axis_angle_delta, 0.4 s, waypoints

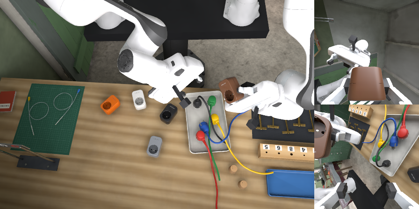R 640 77 241, -7 68 -73, 35 -67 -66, 70. L 683 221 274, 0 -86 50, 0 50 86, 49. Camera 1069 50 1083, -39 -10 -92, -4 100 -9

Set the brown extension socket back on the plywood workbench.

right position: 2.4 -0.1 4.6; rotation: 0.42 0.90 0.04 18.3
left position: 0.0 -3.8 0.0; rotation: 0.28 0.08 -0.96 0.1; gripper: 3.9
